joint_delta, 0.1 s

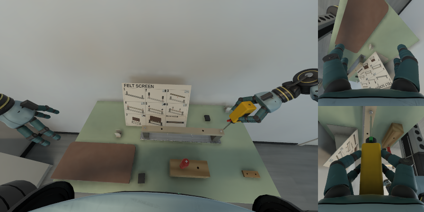R joints 86 82 -89 90 -49 89 -3, 417 -343 284, -12 65 -75, -98 -18 0, 35, tips 19 -25 130, 19 26 131, -19 27 131, -19 -25 131. L joints 116 115 -98 127 -82 101 50, 302 428 312, 10 -14 -98, 82 58 0, 112, tips 19 66 131, 19 -66 131, -19 -66 131, -19 66 131. Torso joints 763. Base. Camera 128 4 678, 63 3 -78, 5 -100 0

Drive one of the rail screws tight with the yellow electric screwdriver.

R500500500502500500502485t500523491i500463482m500464483r500535483 L500501500500500500499500 B500500500
